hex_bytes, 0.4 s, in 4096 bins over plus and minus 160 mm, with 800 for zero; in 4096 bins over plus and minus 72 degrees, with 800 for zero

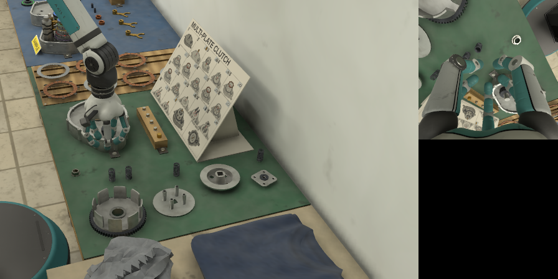R -231 939 1295, 0 100 1, -28 -1 96, 39, tips 0 -28 147, 26 -9 147, 16 22 147, -16 23 147, -27 -9 146. Base. Camera 1859, 3 58 81, 100 -6 0

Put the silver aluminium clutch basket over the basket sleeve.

80038C8B68098028DFC08800800800800800800800800800800800800800800800800800800
